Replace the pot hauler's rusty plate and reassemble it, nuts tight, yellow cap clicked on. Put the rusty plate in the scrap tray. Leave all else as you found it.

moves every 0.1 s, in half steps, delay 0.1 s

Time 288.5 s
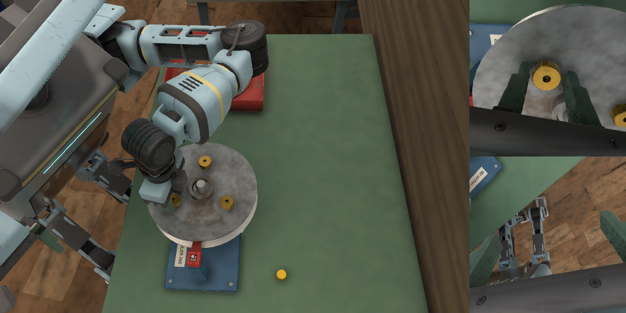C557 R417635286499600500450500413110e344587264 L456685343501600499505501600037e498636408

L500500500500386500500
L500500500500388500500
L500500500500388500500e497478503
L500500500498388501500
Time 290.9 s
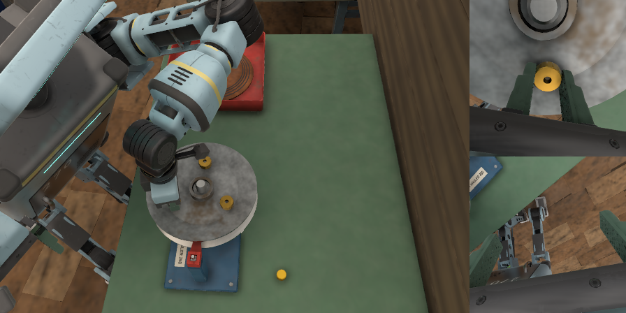C557 R418635286499600500451500413110e344587264 L456685343500600500500500400027e494620409

L499500502500616500500
L499500502500616500500
L499500504500616500500e506522498
L499500504500616500500
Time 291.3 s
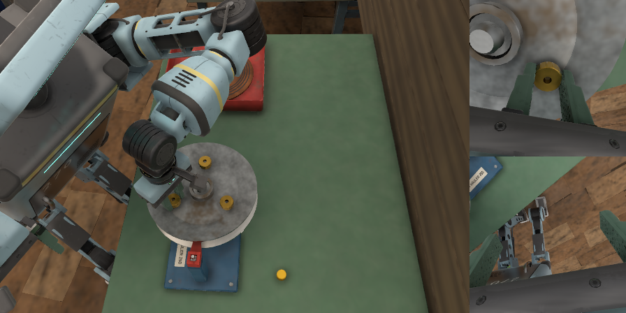C557 R418636286499600500450500413110e344587264 L456685343500600500425500434027e496626409

L499500504500616500500
L499500504500616500500e504518499
L499500504500616500500
L501500504500616500500
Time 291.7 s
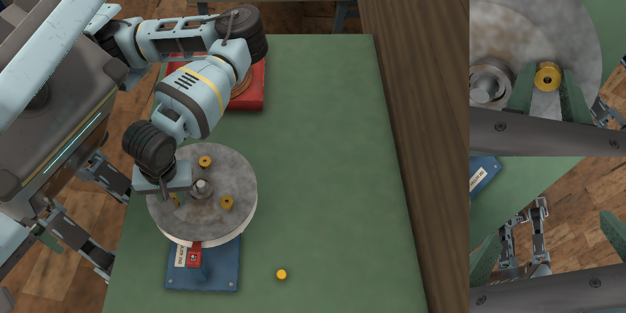C557 R418636286499600500450500413110e344587264 L456685343500600500401500513027e497630408

L501500504499614498500
L501500504499614498500e504518501
L501500504500616500500
L501500504499616498500
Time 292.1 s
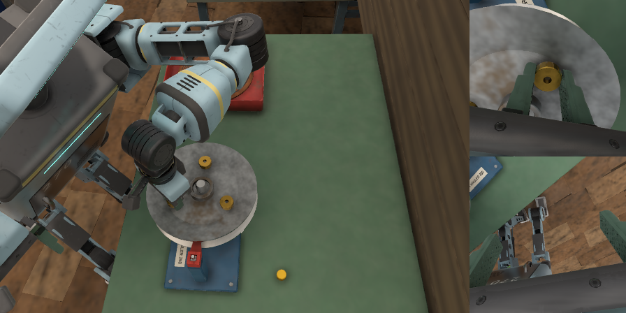C557 R417635286499600500451500413110e344587264 L456685343500600500444500583027e498635408

L503500503499616498500e502514499
L502500501500616500500
L502500501500614500500
L502500501500614500500
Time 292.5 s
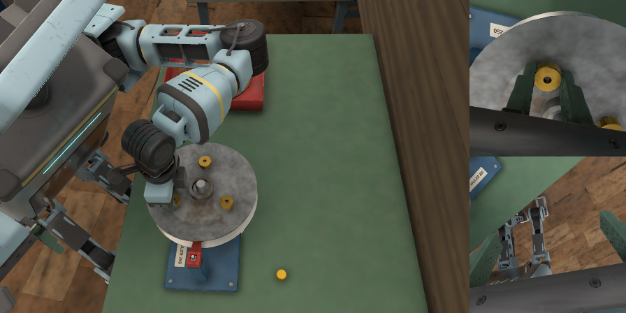C557 R417635286499600500451500413110e344587264 L456685343500600500525500597027e498638407

L502500501500614500500e502514501
L502500499500614500500
L502500499500614500500
L500500500500614500500
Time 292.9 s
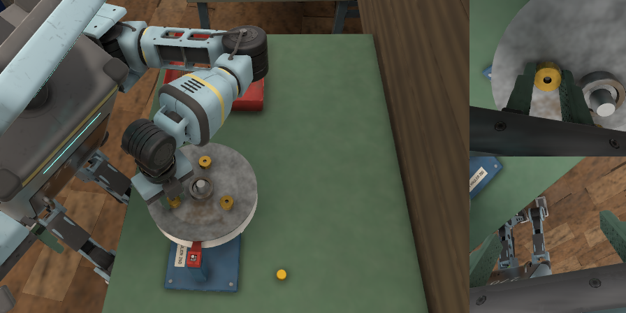C557 R417635286499600500451500413110e344587264 L456685343500600500589500545027e498642407

L500500500500612500500e499508496
L500500500500590500500
L499500498500548500500
hold
